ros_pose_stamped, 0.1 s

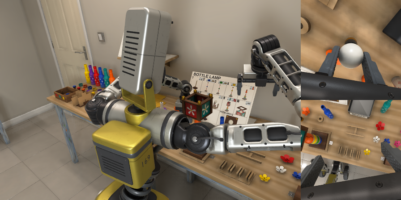R 345 -319 396, 41 11 -91, 28 -96 0, 110. L 518 59 85, -1 0 -100, -19 98 0, 43. Base. Camera -498 -443 770, 73 53 -43, 55 -83 -10
right_pose: {position: {x: 0.3450, y: -0.3186, z: 0.3955}, orientation: {x: -0.967, y: -0.138, z: -0.215, w: 0.029}}
right_gripper: {position: 0.1100}
left_pose: {position: {x: 0.5184, y: 0.0586, z: 0.0847}, orientation: {x: 0.095, y: -0.995, z: -0.001, w: 0.004}}
left_gripper: {position: 0.0429}
base: {forward: 0.0000, left: 0.0000, turn_left: 0.000}

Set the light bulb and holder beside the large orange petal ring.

right_pose: {position: {x: 0.3448, y: -0.3185, z: 0.3960}, orientation: {x: -0.966, y: -0.138, z: -0.215, w: 0.029}}
left_pose: {position: {x: 0.5181, y: 0.0580, z: 0.0722}, orientation: {x: 0.092, y: -0.996, z: 0.001, w: 0.001}}
left_gripper: {position: 0.0386}
base: {forward: -0.0002, left: 0.0000, turn_left: 0.000}
